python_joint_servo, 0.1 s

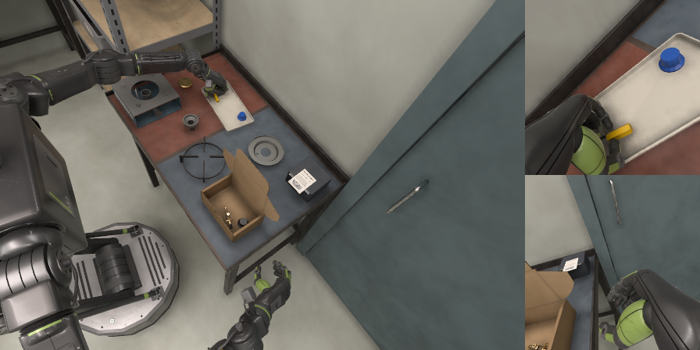R joints 2 79 -12 98 -63 29 -163, 492 -371 140, 19 75 -63, 97 -25 0, 34, tips 15 23 124, 21 71 125, 4 71 125, -12 72 122, -28 74 109. L joints 64 37 -64 46 63 -52 11, 655 375 3, -12 0 -99, -99 -5 12, 8, tips 17 -31 106, 18 -64 108, 6 -43 74, -10 -40 66, -21 -39 60. Torso joints 406. Base. Camera 298 -475 997, 32 38 -87, 88 -46 13
right.servo_j([0.030, 1.384, -0.211, 1.708, -1.091, 0.512, -2.853])
right.gripper.move(0.034)
right.move_thumb(0.015, 0.023, 0.124)
right.move_index(0.021, 0.071, 0.125)
right.move_middle(0.004, 0.071, 0.125)
right.move_ring(-0.012, 0.072, 0.122)
right.move_little(-0.028, 0.074, 0.109)
left.servo_j([1.119, 0.647, -1.124, 0.799, 1.108, -0.911, 0.188])
left.gripper.move(0.008)
left.move_thumb(0.017, -0.031, 0.106)
left.move_index(0.018, -0.064, 0.108)
left.move_middle(0.006, -0.043, 0.074)
left.move_ring(-0.010, -0.040, 0.066)
left.move_little(-0.021, -0.039, 0.060)
torso.move(0.406)
base.move(0.000, 0.000, 0.000)

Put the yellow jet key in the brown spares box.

right.servo_j([0.031, 1.384, -0.212, 1.708, -1.092, 0.512, -2.852])
right.gripper.move(0.033)
right.move_thumb(0.015, 0.023, 0.125)
right.move_index(0.021, 0.071, 0.126)
right.move_little(-0.027, 0.074, 0.109)
left.servo_j([1.096, 0.660, -1.119, 0.826, 1.080, -0.844, 0.214])
left.gripper.move(0.006)
left.move_thumb(0.018, -0.033, 0.106)
left.move_index(0.018, -0.061, 0.108)
